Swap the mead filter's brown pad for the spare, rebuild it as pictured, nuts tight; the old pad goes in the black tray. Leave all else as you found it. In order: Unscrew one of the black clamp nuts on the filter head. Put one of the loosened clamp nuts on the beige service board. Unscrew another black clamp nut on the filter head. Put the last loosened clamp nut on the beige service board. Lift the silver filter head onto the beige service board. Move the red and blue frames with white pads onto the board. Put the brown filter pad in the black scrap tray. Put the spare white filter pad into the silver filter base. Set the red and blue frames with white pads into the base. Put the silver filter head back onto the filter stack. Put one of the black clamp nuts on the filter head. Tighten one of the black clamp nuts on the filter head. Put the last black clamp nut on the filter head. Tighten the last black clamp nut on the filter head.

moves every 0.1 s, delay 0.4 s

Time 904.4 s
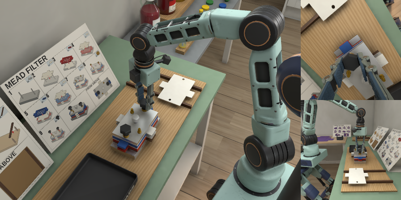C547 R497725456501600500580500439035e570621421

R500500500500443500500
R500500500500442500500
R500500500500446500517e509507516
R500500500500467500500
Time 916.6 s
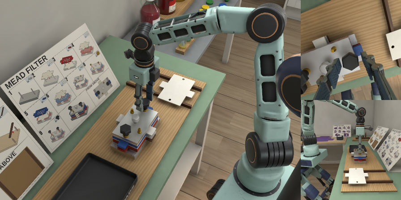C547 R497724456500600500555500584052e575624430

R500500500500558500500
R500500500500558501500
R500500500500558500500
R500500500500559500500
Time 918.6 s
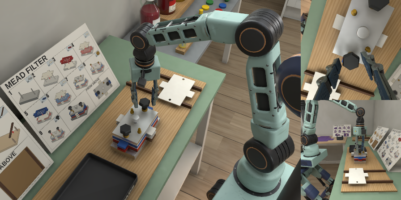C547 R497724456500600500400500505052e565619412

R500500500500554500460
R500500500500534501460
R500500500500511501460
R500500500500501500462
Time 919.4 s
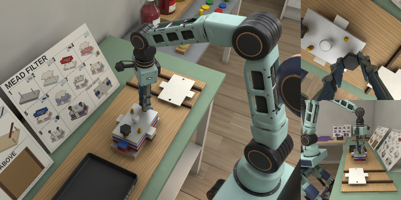C547 R497724456500600500468500595035e563619409

R500499500500453500500
R500499500501444500500
R500499501501442500500
R500499501501442500500
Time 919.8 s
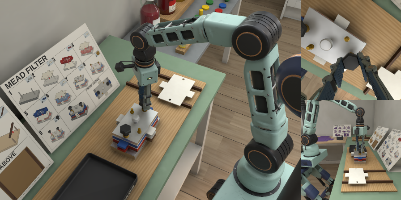C547 R497724456500600500453500588035e563619409

R500499501501442500500
R500499501501443500500e505500507
R500498501501442500500
R500498501501443500500
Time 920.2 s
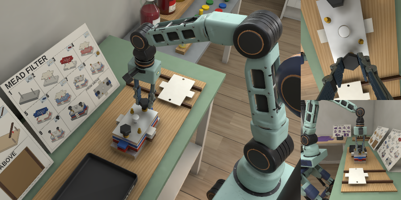C547 R497724456500600500402500520035e565619411

R500498501501443500500
R500498501501442500500
R499498501501442501500
R499498500501442501500
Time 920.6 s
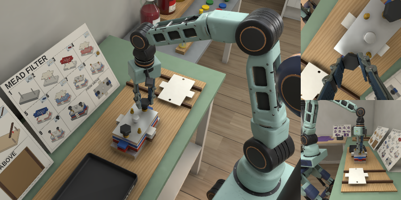C547 R497724456500600499422500438035e566619414

R499498500501443501500
R500497500501443501500
R500497500501442501500e508501507
R500497500501443501500
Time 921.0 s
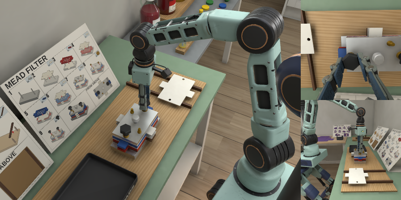C547 R497724456501600500499500400035e567620416

R500497500500443501500
R500497500500442501500
R500497500500442501500
R500497500500443501500
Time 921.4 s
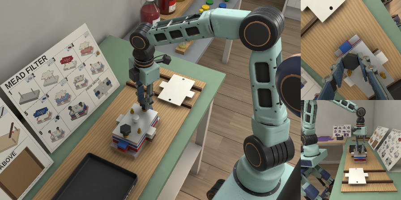C547 R497724456501600500576499435035e570620420

R500496500500443501500
R500496500500443500500
R501497500500446500500
R501501500500468500500
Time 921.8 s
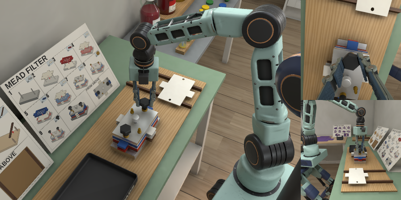C547 R497724456500600500598500519035e572621423

hold
R500500500500499500500
hold
R500499500500501500500
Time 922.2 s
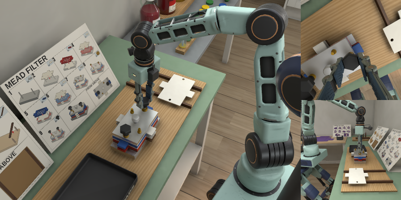C547 R497723456500600501562500579035e575622427

R500495500500506500500
R500491501500513500500
R497490504500521500500
R493491510499529500500
R488494519499537500500
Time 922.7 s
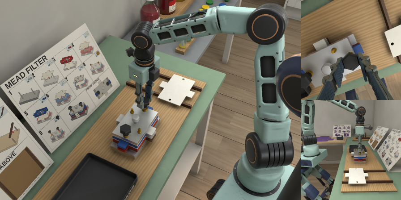C547 R497723456500600501562500578035e575622427

R484498526500542500500
R481500529500546500500
R480500530500548500500
R481500531500548500500e479516517
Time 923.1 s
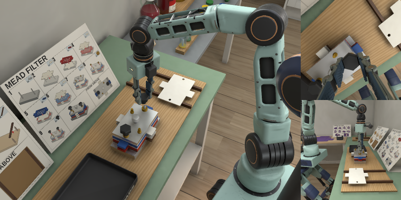C547 R495719460500600500587500550035e571623427

R481502530501549500500
R484509525501551500500
R487517518501553500500
R493528511501554501500
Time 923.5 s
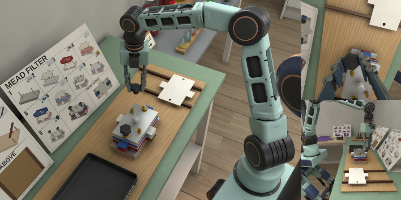C547 R487718472500600499598499482035e562630435

R498536504501554501500
R500539500500553500500
R500538499500551500500
R500531500500541500500
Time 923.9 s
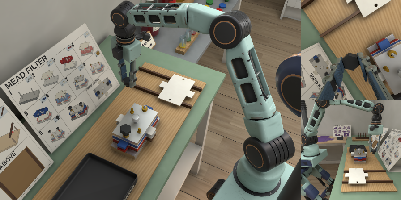C547 R480724482501600500556499417035e553635438

R501522500500529500500
R500516500500516500500
R500512500
R500506500
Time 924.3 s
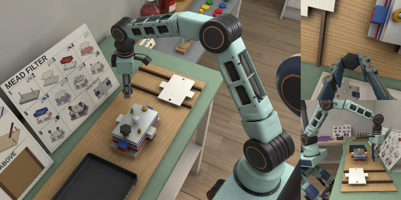C547 R480741483501600500482500402035e547638437

R500501500500500501500
hold
hold
R500502500500500500517
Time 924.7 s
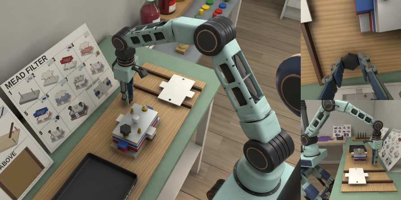C547 R480747483501600500462500407035e545639437

hold
hold
R500499499
hold
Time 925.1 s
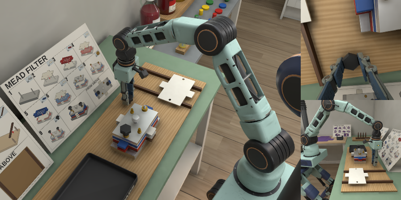C547 R480747483500600500462500408035e546639437

hold
hold
hold
R500493500500506500500
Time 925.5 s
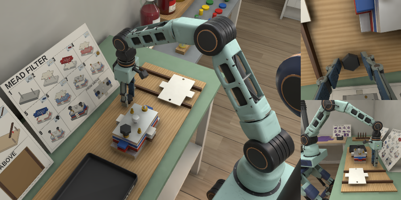C547 R480747483500600500462500408052e546639437

R500485500500513500500
R500473500500524500500
R500463500500536499500
R500455499500543499500
R500453495500547500500
R500464483500547500500
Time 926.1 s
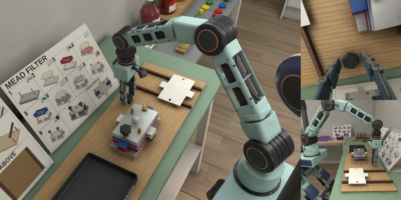C547 R480743482500600500449500414052e546637434

R500478470499546500500
R501488458499548500500
R501492450500550499500
R501494447500550499500
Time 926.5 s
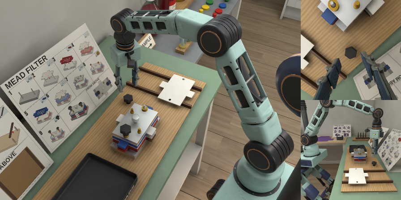C547 R481723481500600501406500465052e547631425

R501494446499551500500
R502494447499551500500
R501494447499551499500
R501495451499546499500
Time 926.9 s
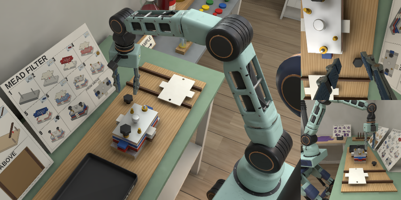C547 R481718461500600501407500537052e551623411

R501496458499540500500
R501497470499529500500
R501498482499517500500
R500499492499509500500
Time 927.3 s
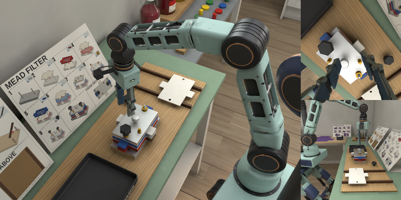C547 R481715438500600501459499591052e558619399

R500499498
hold
hold
R499502500500508499500
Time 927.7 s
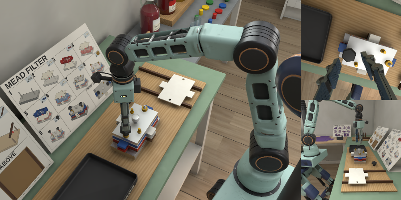C547 R482714426499600500496500600052e561617396

R499503500500516499500
R499503500500515500500
R500502500500512500500
R500502500500510500500
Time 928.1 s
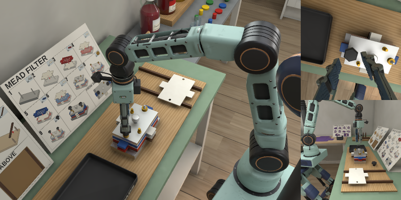C547 R482714426500600500499500600052e560618396

R500503500500510500500e495501490
R500503500500510500500e490503479
R499503499500509500500e488504476
R500502500500510500500e488505477
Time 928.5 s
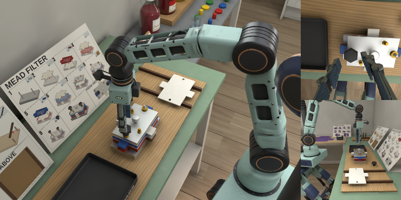C547 R481715426500600500521500598052e559618396

R500504501500510500500e487505478
R499512501500508500500e487506484
R500520501500506500500e488506490
R500521501e490505495
